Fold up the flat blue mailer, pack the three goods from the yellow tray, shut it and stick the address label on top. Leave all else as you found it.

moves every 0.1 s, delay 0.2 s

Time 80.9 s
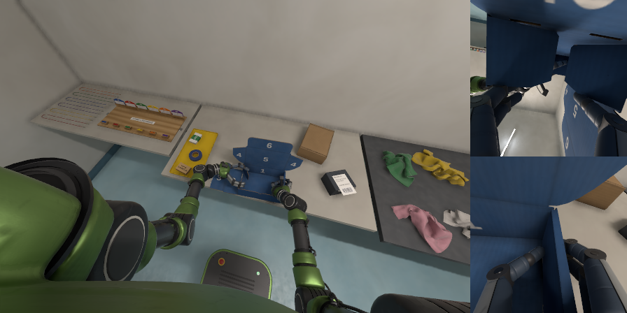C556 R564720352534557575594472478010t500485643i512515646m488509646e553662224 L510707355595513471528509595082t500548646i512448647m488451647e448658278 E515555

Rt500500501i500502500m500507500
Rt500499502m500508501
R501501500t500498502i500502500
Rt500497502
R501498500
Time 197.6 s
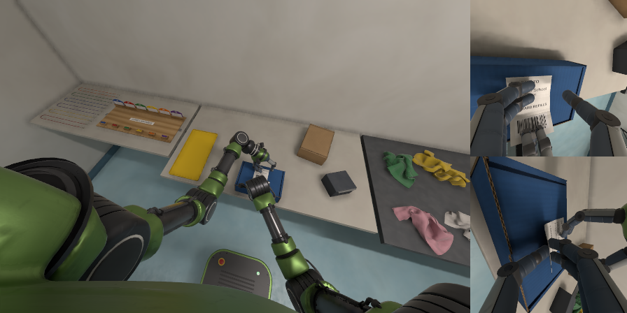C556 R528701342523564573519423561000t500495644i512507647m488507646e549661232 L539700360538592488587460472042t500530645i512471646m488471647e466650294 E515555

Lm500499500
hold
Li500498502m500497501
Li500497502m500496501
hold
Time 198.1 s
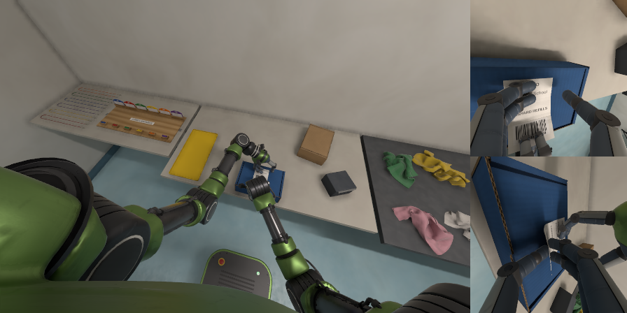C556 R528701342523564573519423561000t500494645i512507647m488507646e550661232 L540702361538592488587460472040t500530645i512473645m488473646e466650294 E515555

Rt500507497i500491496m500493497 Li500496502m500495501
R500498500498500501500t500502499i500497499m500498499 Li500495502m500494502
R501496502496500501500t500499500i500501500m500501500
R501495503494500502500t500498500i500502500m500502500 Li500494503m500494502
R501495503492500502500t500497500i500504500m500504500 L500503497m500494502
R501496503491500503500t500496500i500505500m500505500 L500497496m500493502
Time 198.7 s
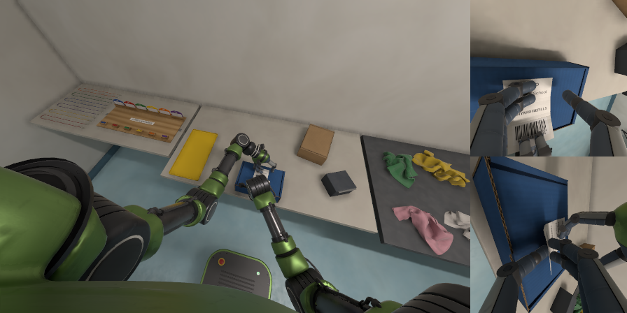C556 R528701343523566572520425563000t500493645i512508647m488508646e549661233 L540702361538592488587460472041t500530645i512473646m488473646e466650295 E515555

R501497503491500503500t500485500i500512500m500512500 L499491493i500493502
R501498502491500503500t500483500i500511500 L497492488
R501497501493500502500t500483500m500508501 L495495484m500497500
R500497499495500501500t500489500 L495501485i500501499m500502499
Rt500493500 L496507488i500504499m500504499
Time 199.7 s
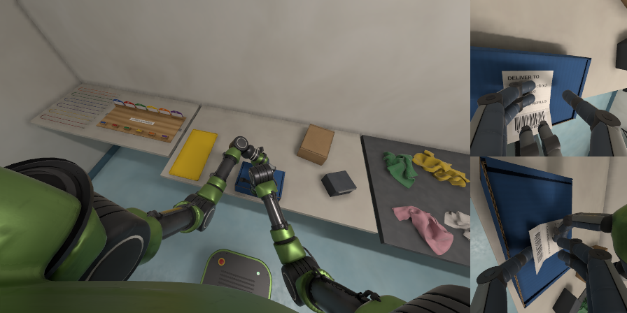C556 R529699343520576561523436573033t500471645i512521647m488521647e547660241 L538702356538592488587460472041t500530645i512472646m488472646e464652289 E515555

Rt500504500 Li500497502m500496502
Rt500504500 Li500496502
Rt500504500 Lm500495502
Li500495503m500494503
Li500494503m500493503
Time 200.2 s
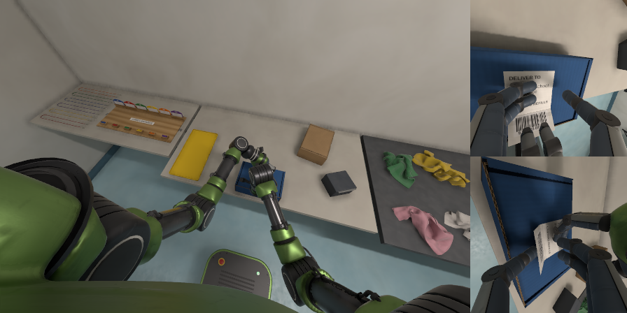C556 R529699344520576561523436573028t500476645i512521647m488521647e548660241 L538703356538592488587460472039t500530645i512473645m488474645e464652290 E515555

Lm500492503
R502500499 Li500493503
Lm500491502
Li500492502
Li500492502m500491502
Lm500490502
Li500491502
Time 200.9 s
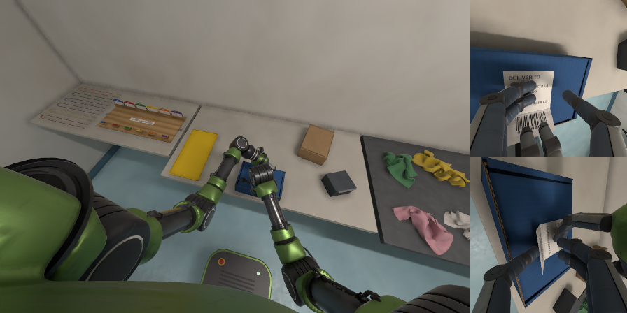C556 R529699344520576561523436573026t500478645i512521647m488521647e548660241 L539702356538592489587460472040t500530645i512473646m488473646e465652290 E515555

Rt500500501 Lm500489502
R501500498 Li500491502
R500500496t500499501 Li500490502m500489502
R499500493t500499500 Lm500488503
R498499491
R498499490t500500499
R497498488 Li500490503m500488503
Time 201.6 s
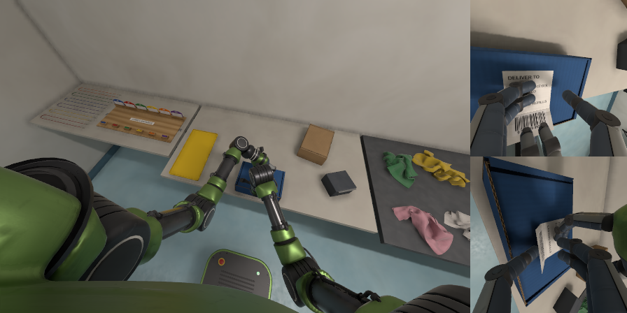C556 R529699343520576561523436573026t500478646i512521647m488521647e548660241 L539702356538592489587460472041t500530645i512472646m488472646e465652290 E515555

R497497488 Lm500487503
Li500489502m500487502
Lm500487502
R500501500 Li500490502
hold
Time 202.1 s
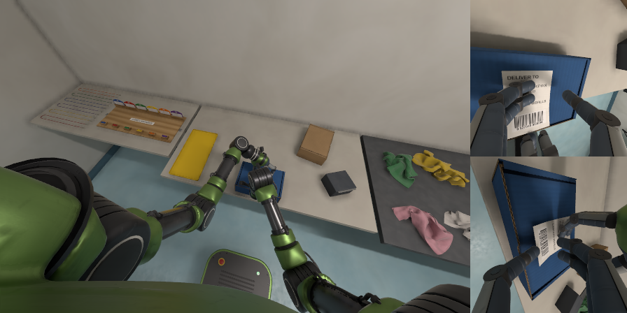C556 R528699340520576562523435573026t500478646i512521647m488521647e548660238 L539702356538592489587460472042t500530645i512471647m488471647e465652290 E515555

Li500490502m500487502
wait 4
R500500501 Lm500486502
hold
hold
R500500500
hold
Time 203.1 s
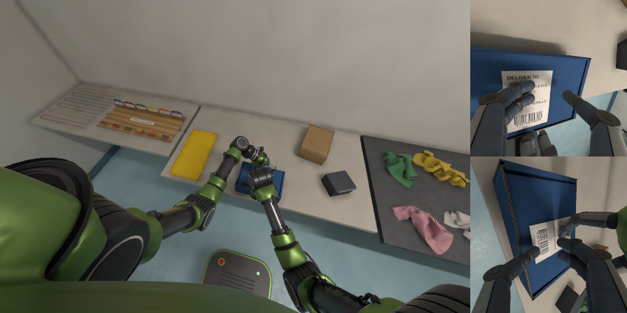C556 R528699340520576561523436573026t500478645i512521647m488521647e548660238 L539702356538592488587460472042t500530645i512471647m488471647e465652290 E515555

hold
R500490481503500500500 L499499498m500486501
R502480463505500499500 L499491496m500485501
R510471449507500498500 L496489486
R520467447507500498500 L493491475m500489501
R536469456506500498500 L492497471i500500499m500498500
R549473466 L492504474500500499500i500507498m500510499
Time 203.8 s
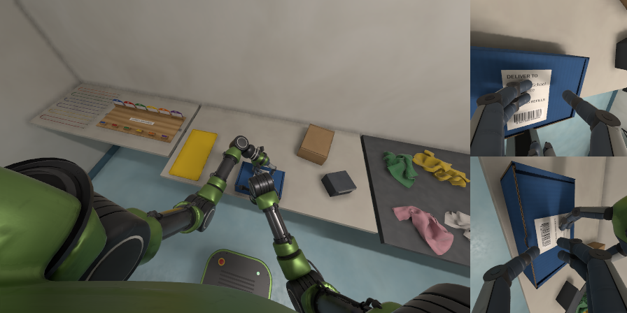C556 R528695331520574564522433571026t500478645i512521647m488521647e550661229 L538700354538592488587460472051t500530645i512464648m488461648e464653288 E515555

R560478476 L495510483i500508498m500512499
R564481481501501499500 L497513492i500506499m500511499
R566483483 L499511497
R567485483 L499505498i500502500
R568487483501500500500 L499496495
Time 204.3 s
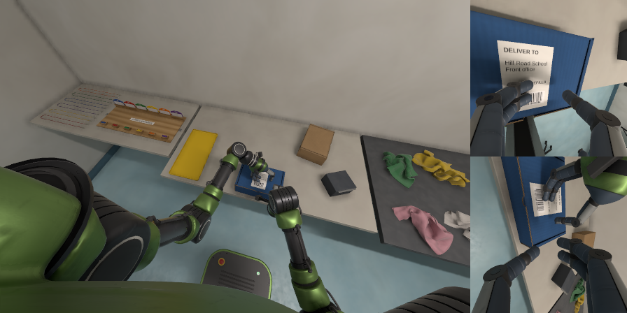C556 R545685319521570568521429567026t500478645i512521647m488521647e555661213 L536702347539591488587459472045t500530645i512469647m488468647e460656281 E515555

R568488483501500499500 L498488492
R568489483502500499500 L497490488i500498501
R565489484502501498500 L496496485
R548493487 L496506487
R528495492501501498500 L497511491
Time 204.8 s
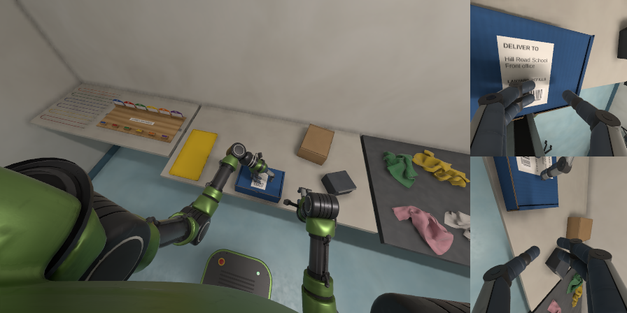C556 R571679313521569569521428566026t500478645i512521647m488521647e550660207 L535700345539591488587459472042t500530645i512471647m488471647e459657279 E515555

L498510496
L498504498
L495488500i500499500
L488473502
L473461505
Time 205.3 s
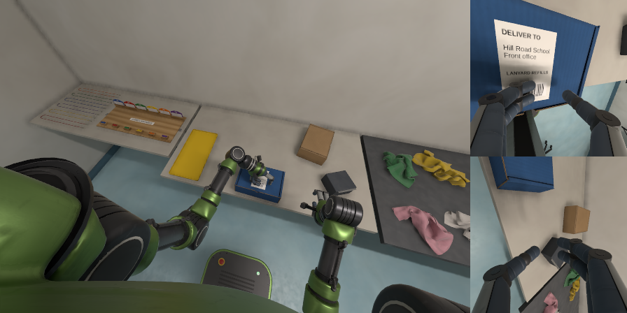C556 R583677310522568570520427565026t500478645i512521647m488521647e547660208 L534702342539591488587459472041t500530645i512472646m488471646e458658277 E515555

L457459506
L443462507
L433467507
L428470508
L426472508
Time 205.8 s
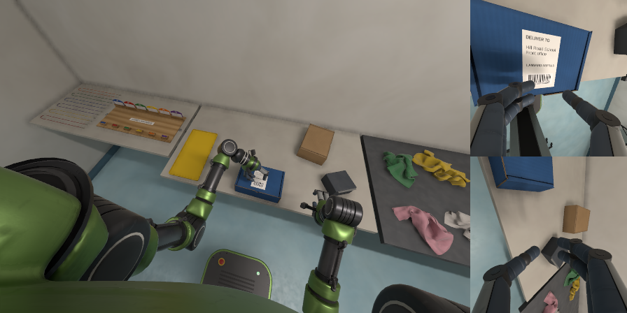C556 R583678309523568570520427565026t500478645i512521647m488521647e547660207 L524691344539591488587459472042t500530645i512471647m488471647e455658276 E515555

L426472508
L429473507
L447480505
L468488502
hold
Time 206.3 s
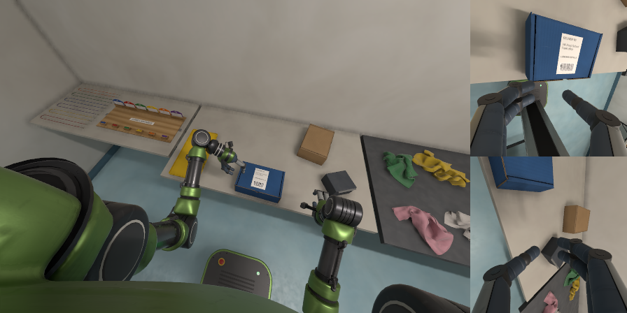C556 R583678309523568570520427565026t500478645i512521647m488521647e547660207 L497680348539591488587459473042t500530645i512470647m488471647e449659276 E515555

L496498500
hold
hold
hold
hold
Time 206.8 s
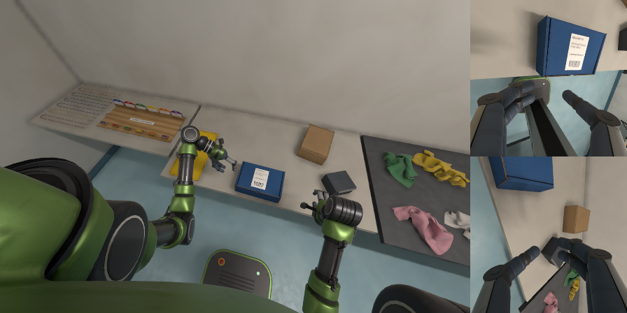C556 R583678309523568570520427565026t500478645i512521647m488521647e547660207 L489677349539591488587459472042t500530645i512470647m488471647e448658278 E515555

hold
hold
hold
hold
hold
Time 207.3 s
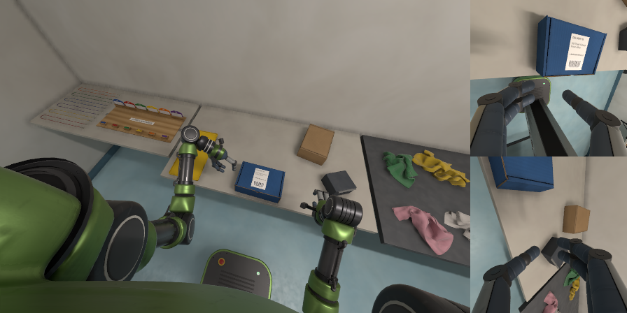C556 R583678309523568570520427565026t500478645i512521647m488521647e547660207 L489677349539591488587459472042t500530645i512470647m488471647e448658278 E515555

hold
hold
hold
hold
hold
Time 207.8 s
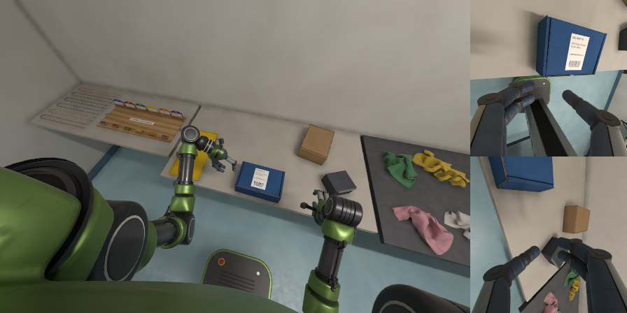C556 R583678309523568570520427565026t500478645i512521647m488521647e547660207 L489677349539591488587459472042t500530645i512470647m488471647e448658278 E515555

done
